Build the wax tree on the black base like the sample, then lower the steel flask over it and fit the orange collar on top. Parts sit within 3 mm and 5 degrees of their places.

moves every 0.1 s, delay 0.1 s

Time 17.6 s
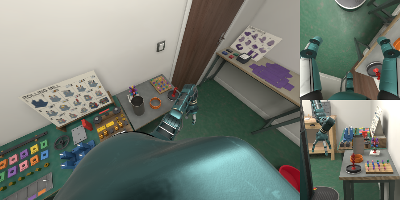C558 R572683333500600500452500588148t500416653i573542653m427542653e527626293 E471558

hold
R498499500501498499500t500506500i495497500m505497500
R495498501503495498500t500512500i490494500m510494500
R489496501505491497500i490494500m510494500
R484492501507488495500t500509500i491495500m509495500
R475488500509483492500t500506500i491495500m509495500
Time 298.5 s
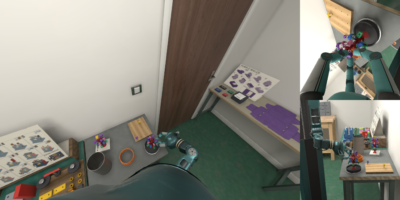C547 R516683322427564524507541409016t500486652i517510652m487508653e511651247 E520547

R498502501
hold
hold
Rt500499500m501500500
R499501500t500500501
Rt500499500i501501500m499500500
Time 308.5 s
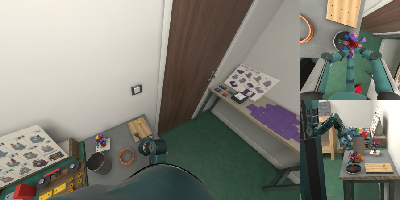C547 R502676314514588545596477516016t500487653i517510652m486508653e505651232 E520547

hold
R500501501501497497500
R499502502501494494500
R499504502501493492500
R499504502502494492500
R500504503501496495500
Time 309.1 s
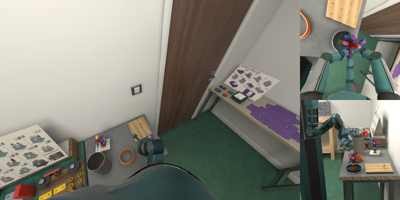C547 R502678315518586547592469522016t500487653i517510652m486508653e506651232 E520547

R500504503
R501504504
R501504503
R501503502
hold
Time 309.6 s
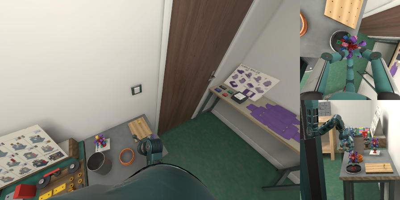C547 R502680316519586548591466524016t500487653i517510652m486508653e506651232 E520547

hold
hold
R500502502
R501504504
R501504504
R501503503
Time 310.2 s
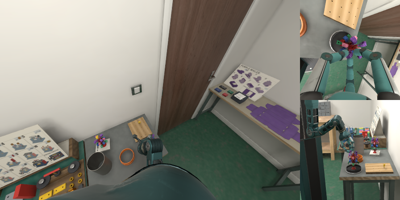C547 R503681317519586548591466524016t500486653i517510652m486508653e506651233 E520547

hold
hold
hold
Rt500497500i503501500m497501500
Rt500497499i505503501
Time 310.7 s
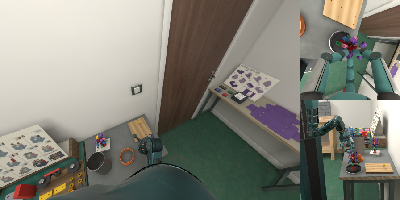C547 R503681318519586548591466524016t500486653i517510652m486508653e506651233 E520547

Rt500497499
Rt500497499i505503501m497501499
Rt500496500i505503501
Rt500495500i505503501m497502499
Rt500495501i505503501m497502500
